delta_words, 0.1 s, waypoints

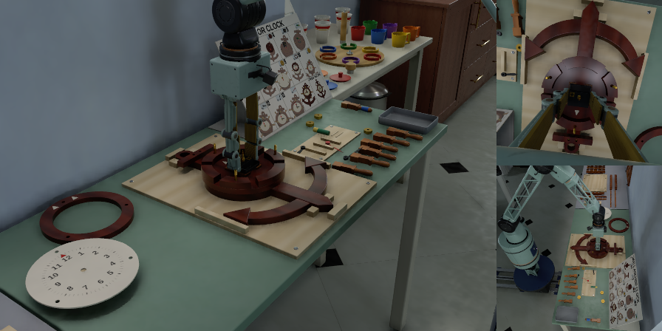R -22 588 1178, 0 100 0, -60 0 -80, 55. Base. Camera 657, -1 46 89, 100 1 0

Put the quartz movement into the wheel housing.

R down 14 close 10
